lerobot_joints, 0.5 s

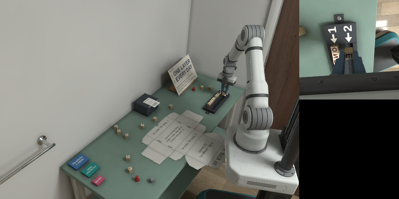R joints 78 40 105 0 36 37, 168 -518 68, 0 1 -100, -91 42 0, 17. Torso joints 516. Base. Camera 365 1089 1123, 15 -79 -59, -98 -19 1
{"j1.pos": 78.3, "j2.pos": 39.7, "j3.pos": 104.5, "j4.pos": 0.1, "j5.pos": 36.3, "j6.pos": 36.7, "grip.pos": 15, "t1.pos": 516.1, "forward.pos": 0.0, "left.pos": 0.0, "turn_left.pos": 0.0}

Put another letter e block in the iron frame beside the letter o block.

{"j1.pos": 78.3, "j2.pos": 41.8, "j3.pos": 104.3, "j4.pos": 0.2, "j5.pos": 34.6, "j6.pos": 36.7, "grip.pos": 0, "t1.pos": 516.0, "forward.pos": -0.1, "left.pos": 0.0, "turn_left.pos": 0.0}
